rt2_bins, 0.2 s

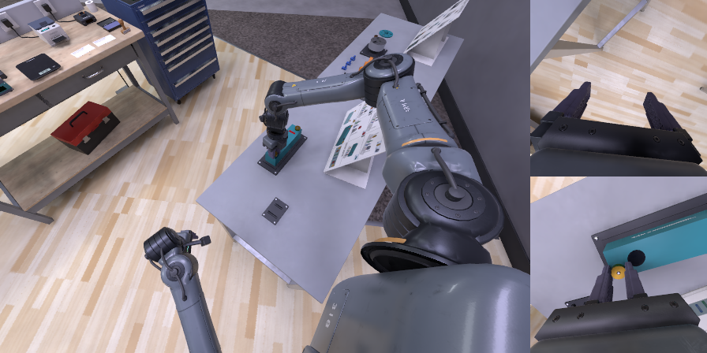R 418 -504 94, 0 0 -100, -25 -97 0, 25. L 464 -9 62, -1 -5 -100, -56 83 -3, 94. Base. Camera 193 -55 813, 24 -40 -88, -86 -52 0

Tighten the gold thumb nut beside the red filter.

0 128 128 128 128 128 37 212 128 128 128 128 128 128 0 128 128 128
